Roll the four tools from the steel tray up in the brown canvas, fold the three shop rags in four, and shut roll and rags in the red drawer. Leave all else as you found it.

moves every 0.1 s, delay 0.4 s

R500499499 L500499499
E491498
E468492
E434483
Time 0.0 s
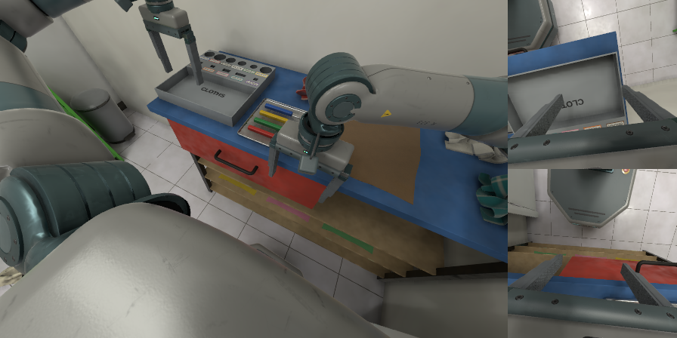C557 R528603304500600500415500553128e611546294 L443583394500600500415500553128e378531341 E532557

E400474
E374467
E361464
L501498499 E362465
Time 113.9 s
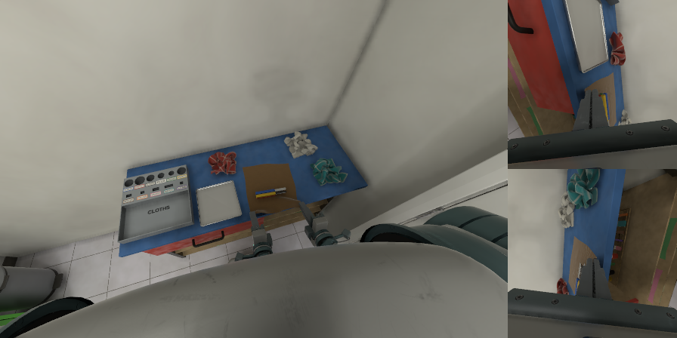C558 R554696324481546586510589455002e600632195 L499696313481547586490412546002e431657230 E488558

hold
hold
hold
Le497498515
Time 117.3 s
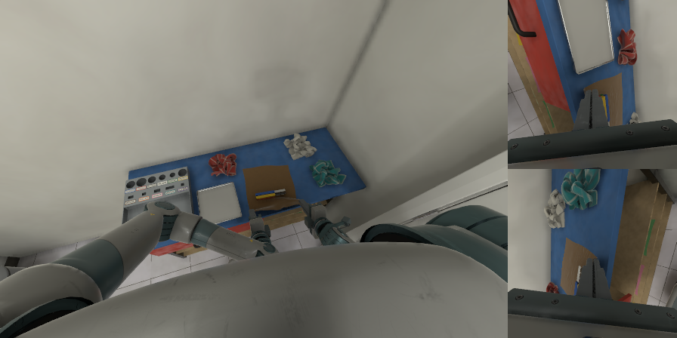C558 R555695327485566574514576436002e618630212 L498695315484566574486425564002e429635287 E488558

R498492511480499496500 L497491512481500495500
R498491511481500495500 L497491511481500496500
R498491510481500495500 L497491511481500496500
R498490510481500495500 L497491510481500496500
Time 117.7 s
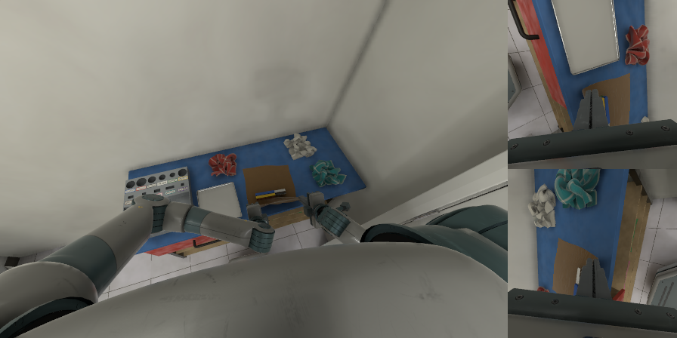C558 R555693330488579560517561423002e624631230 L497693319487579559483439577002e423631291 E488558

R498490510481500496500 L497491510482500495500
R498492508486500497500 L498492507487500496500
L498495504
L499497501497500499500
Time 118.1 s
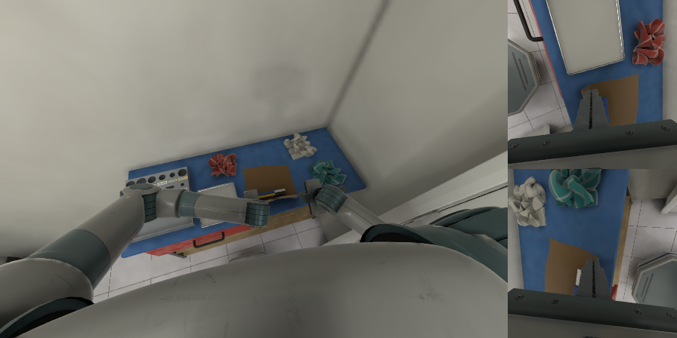C558 R554691334492590542519543412002e624633247 L496691322491590542481457588002e419624297 E488558

hold
hold
hold
hold
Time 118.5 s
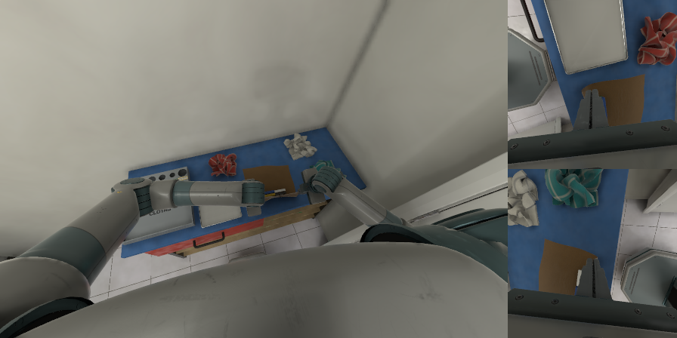C558 R554689336494596529520529407002e621635260 L496689324494595529480470593002e415620299 E488558

hold
L499499498
hold
hold
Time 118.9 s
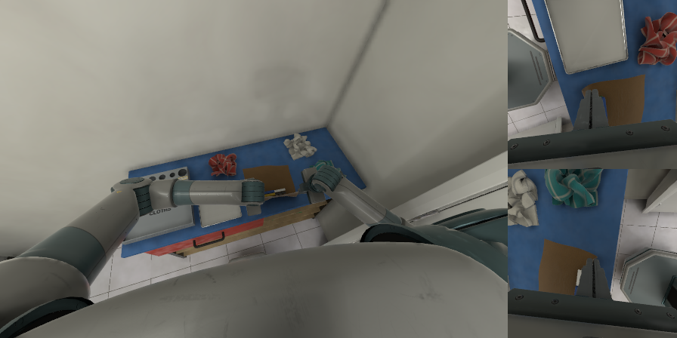C558 R554689336494596529520529407002e621635261 L496689325494596529479470593002e415620299 E488558

hold
hold
R499500503495500499500 L499500502495500499500
R498500507490500498500 L498501506490499498500
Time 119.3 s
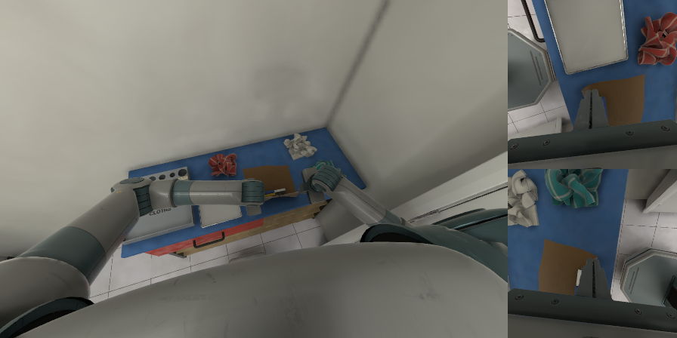C558 R554689336494596529520529407002e621635261 L496689324494596529479470593002e415620299 E488558

R497501511486500497500 L497501510486499497500
R497500512485499497500 L497501511484500496500
R497500512484499496500 L497501511484500496500
R497500512484500496500 L497500511484500496500
R496499512484500496500 L497500511485500496500
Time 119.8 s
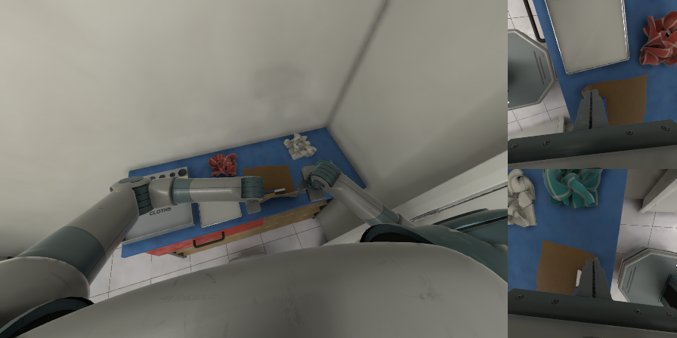C558 R554689338495597523521524405002e620635264 L495689326495597524479476595002e415620300 E488558

R496499512484500497500e480496542 L497500511485500496500
R496499512484500497500e485490545 L497500511484500496500
R497500512485500497500e489485546 L497500511484500497500
R497502511486500497500e489485542 L497503511486500497500
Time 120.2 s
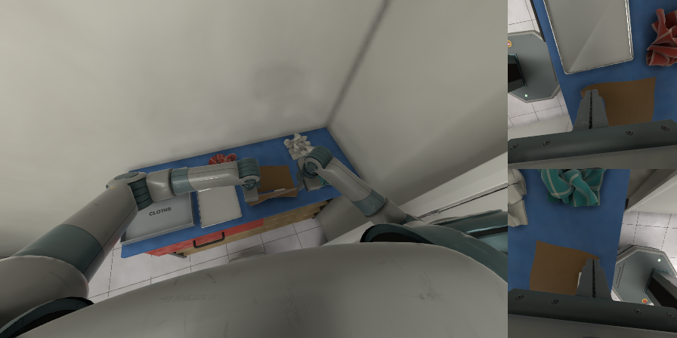C558 R553690341499600507522507403002e614636276 L495690329498600506478493597002e414617302 E488558

R498505510487500497500e488487537 L497506510488500497500
R497508509488500497500e486490532 L497509509489500497500
R497509509489500497500e484491530 L497510508489500497500
R497510509489500497500e483491529 L497510509489500497500
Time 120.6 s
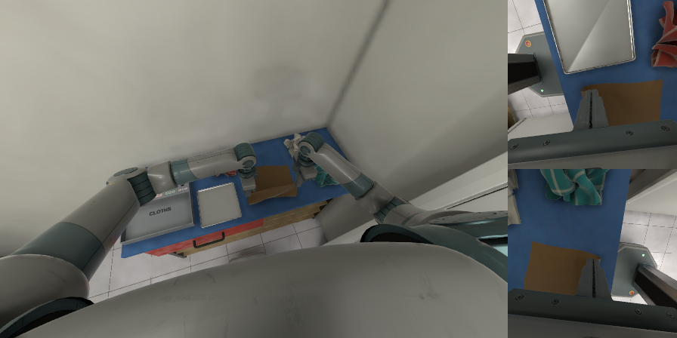C558 R552690345502599490522489403002e609634289 L494690333502599489478511597002e415615304 E488558

R497510510489500498500e482490528 L497510509489499498500
R497510510489500498500e481490528 L497510509489500498500
R497509510490500498500e480490527 L497510509490500498500
R498510508490500497500e480491525 L497510508490500498500
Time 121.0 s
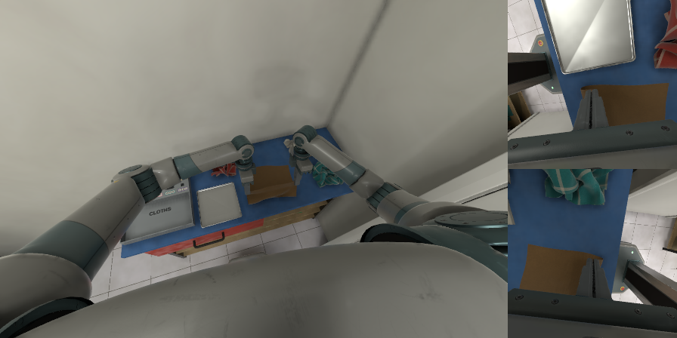C558 R551693348505597477521476405002e605631300 L493693336505597477479524595002e419614305 E488558

R498510505491500497500e480491523 L498511505491500498500
R498511503491500498500e480491522 L498511503491500498500
R499510503492500498500e481491520 L498511502491500498500
R499507502494500499500
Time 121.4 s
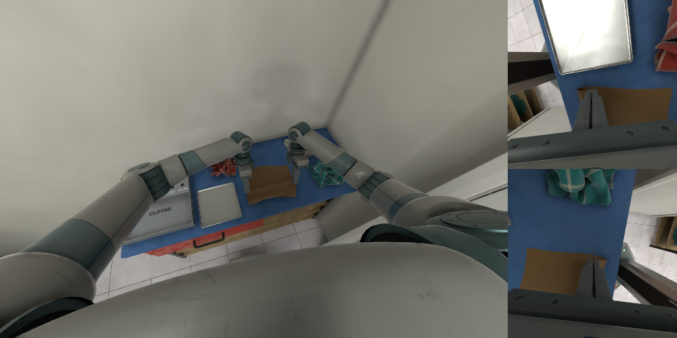C558 R551697352507593465520464409002e599628308 L493697339507593465480536591002e425614307 E488558

L499504500
hold
hold
hold
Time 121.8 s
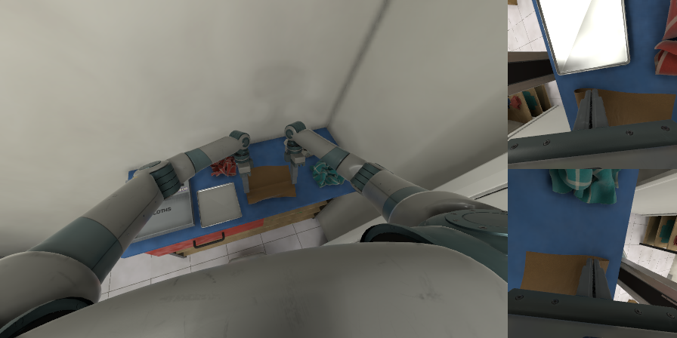C558 R550701353510589456519455413002e594625314 L492700340509589456481545587002e432613308 E488558

hold
R500499499500500499510
R500499499500500500508
hold
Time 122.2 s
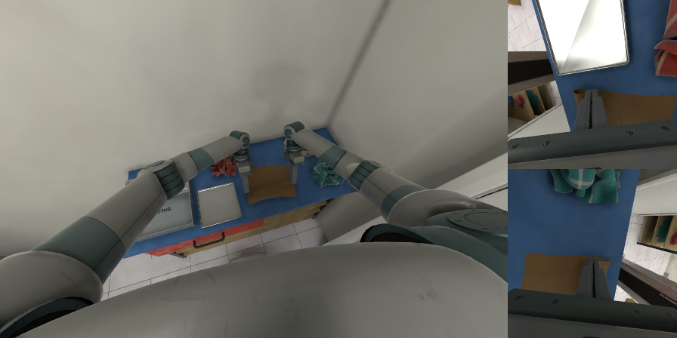C558 R550701353510588454519453414002e592624316 L492701341510588454481547586002e435613308 E488558

R499498499500500500500
R499498499500500500509
hold
hold
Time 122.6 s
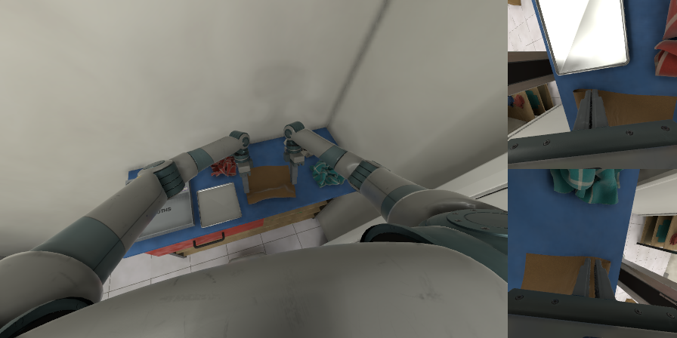C558 R550701353510588454519453414010e592624316 L492701341510588454481547586002e435613308 E488558

hold
hold
R502495504e499493509
R504491509e501486515
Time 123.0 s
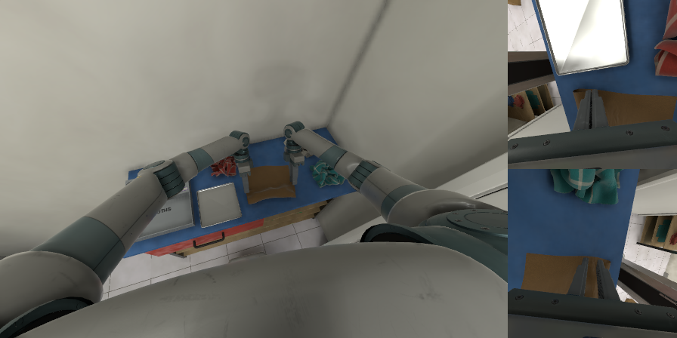C558 R550701353510588454519453414019e592624316 L492701341510588454481547586002e435613308 E488558

R506488514500500499500e503480520
R506487516501500499509e503478520
R504486515503500500500e506482515
R503484513506500501507
R502484512508500502500
R501483512510500502508
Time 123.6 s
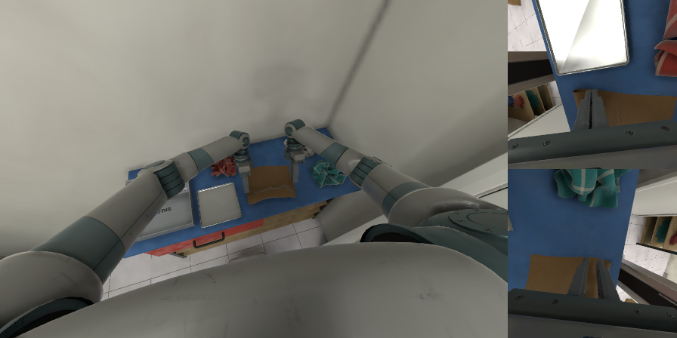C558 R551699356510588454519453414019e593621319 L492701341510588454481547586002e435613308 E488558

R501483512510500502500
R501483511511500503507
R500484511510500503500
R501484511510500502500
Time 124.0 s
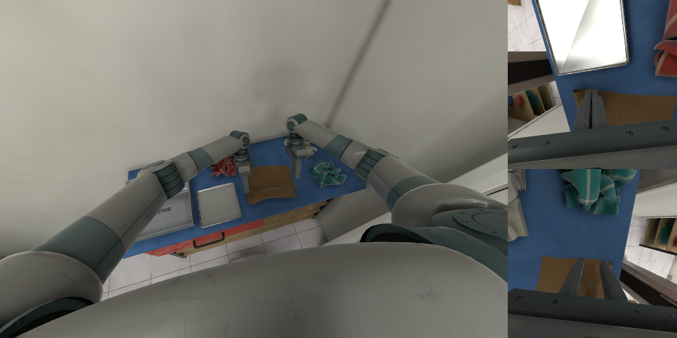C558 R553695360510590458520457412035e596616322 L492701340510588454481547586002e435613308 E488558

R500488508507500502500
hold
hold
hold
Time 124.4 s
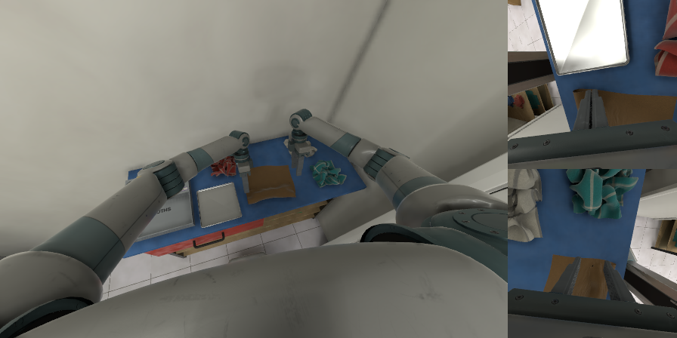C558 R553690364507595469521468408050e602614321 L492701341510588454481547586002e435613308 E488558

hold
hold
hold
R499498498
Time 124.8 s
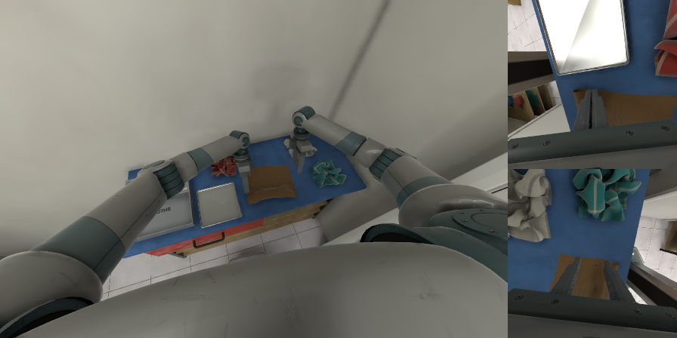C558 R553688367506596474521474406050e605613320 L492701341510588454481547586002e435613308 E488558

hold
R499498498
hold
hold
L499499499500500499510
L499499499500500499508
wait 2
L500499498500500500509
hold
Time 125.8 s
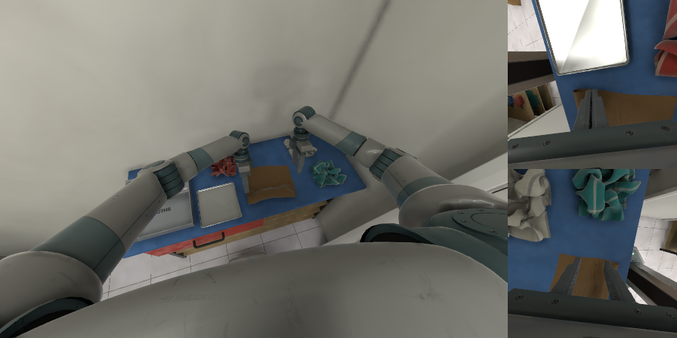C558 R553687367506596474521474406050e605613320 L492701341510588454481547586006e435613308 E488558

hold
hold
L497496501
L492493505
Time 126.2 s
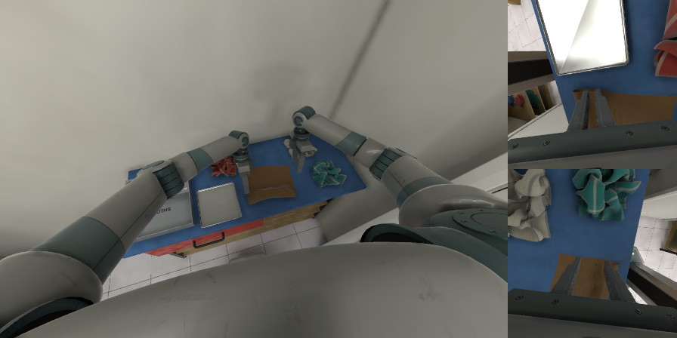C558 R553687367506596474521474406050e605613320 L492701341510588454481547586018e435613308 E488558

L488489508
L486487510
L488488509
L492491506
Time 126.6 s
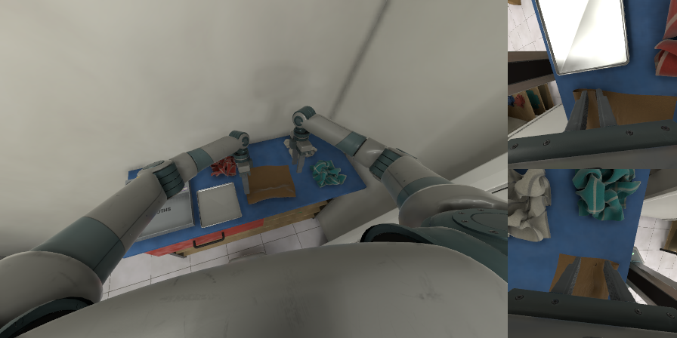C558 R553687367506596474521474406050e605613320 L492701341510588454481547586018e435613308 E488558

L495495502
hold
hold
hold
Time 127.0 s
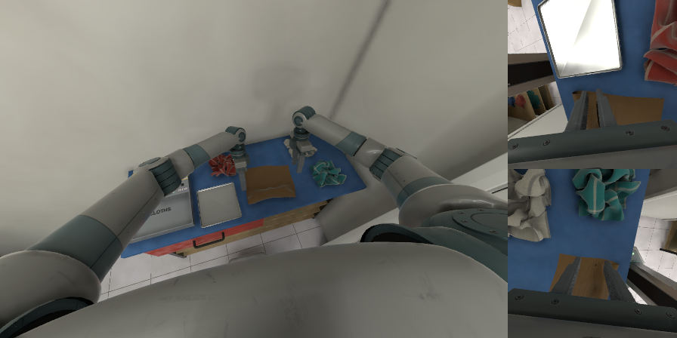C558 R553687367506596474521474406050e605613320 L488698344510588454481547586018e433611310 E488558

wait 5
R495502502504501500503 L502496507506501501512
R490505505507503500507 L504493516512501502522
R486508508510504501500 L506490523518502503500e489490505
R483509510511504501503 L506488526520502503510
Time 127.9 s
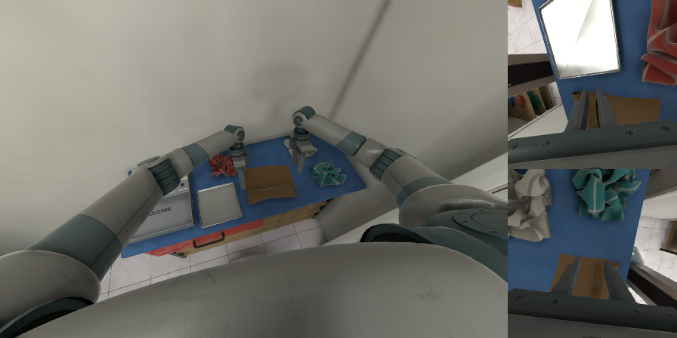C558 R553687367506596474521474406050e605613320 L488697344510588454481547586018e432611310 E488558

R483509510511504502500 L507487527521502503500
R483509510511504502500 L507488528521502503504
R485510509510504502500 L508495527518501503500
R487511507508503501503 L509503525514501503505
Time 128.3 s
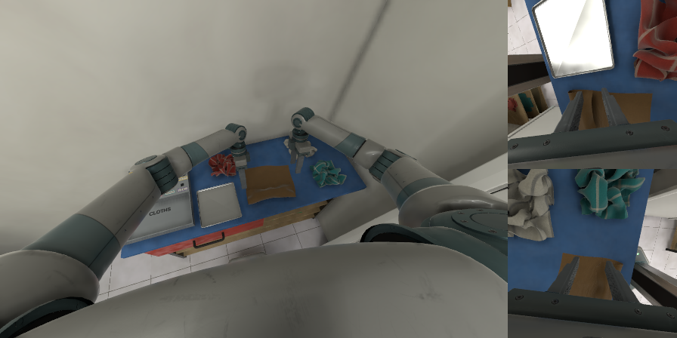C558 R551689368505598479519479404057e605614319 L489696348508592462481538590040e430609310 E488558

R488511505507502501500 L511508524511501502500
R489512504506501501500 L511511523510500502505
R489512504505501501500 L510512523509500502500
R489512503505501501500 L510511521509500502500
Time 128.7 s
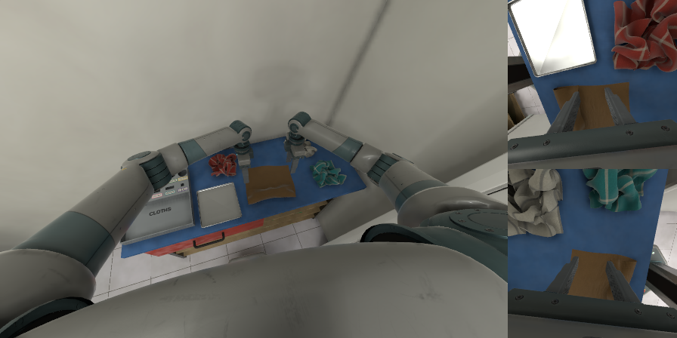C558 R546692371502600490515490402060e604617317 L491693357504599483482517597054e427607312 E488558

R492508502 L507508515
hold
L501501503
hold
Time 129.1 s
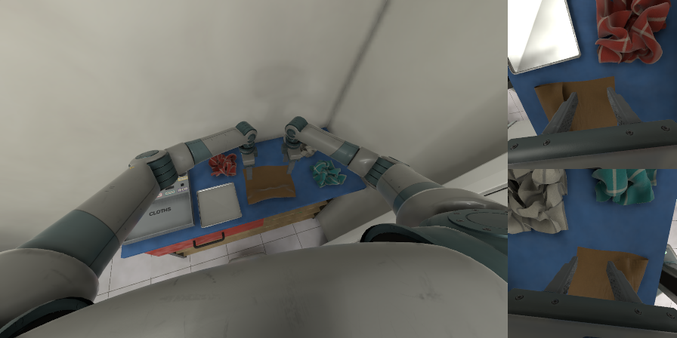C558 R543696373501600497513497401063e602619316 L494696365502600494482506598064e432607313 E488558

R499499499
hold
R499500499 L500500498
R500506498 L500506497
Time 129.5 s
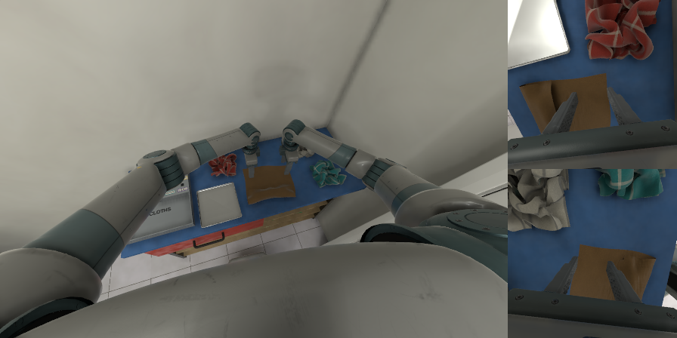C558 R541699374501600500513500401063e601620315 L496698369500600499482501598064e436607313 E488558

R500512496 L500513496
R500518495 L500519495
R500519495 L500520494
R500516496 L500516495
R500511497 L499510497
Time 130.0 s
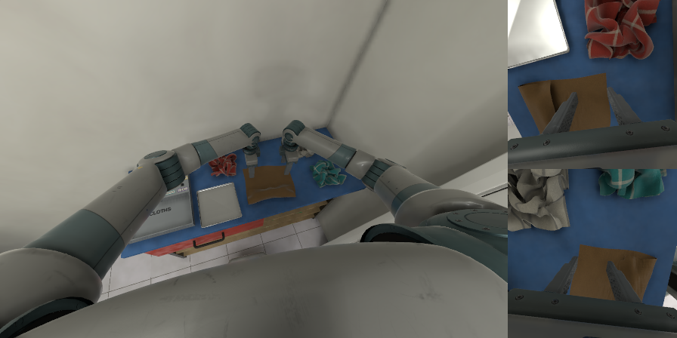C558 R541700374501600500513500401063e601620315 L496699369500600499482501598064e437607313 E488558

R499506498 L500506498
R499504499 L500504498
R499502499
hold
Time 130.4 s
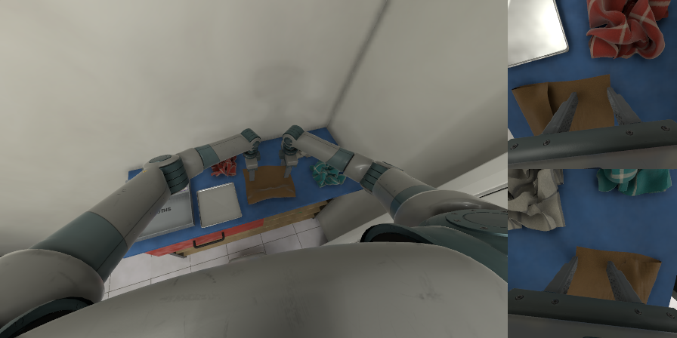C558 R541705373501600500513500401063e600622314 L497705368500600499482501598064e439610311 E488558

hold
L499499499
hold
hold
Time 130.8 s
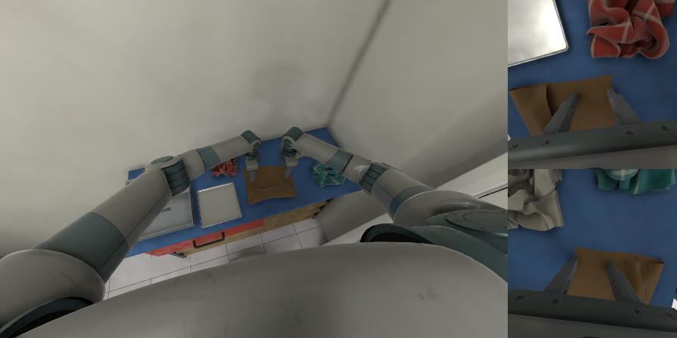C558 R541707373501600500513500401063e599623313 L497707367500600499482501598064e440611310 E488558

L499500499
R499501499 L499501499
R499502499 L500502499
R499503499 L499503498
R499504499
R499503499
R499503498500500500497 L500503498500500500496
L500503497
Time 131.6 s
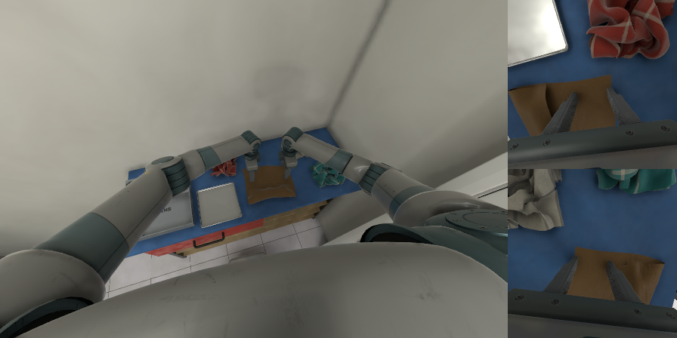C558 R541707373501600500513500401063e599623314 L497707368500600500482500598064e440611311 E488558

R500502496500500500495 L500503496500500500495
hold
R500502495500500500496 L500502496500500499495
R500502495 L500502495
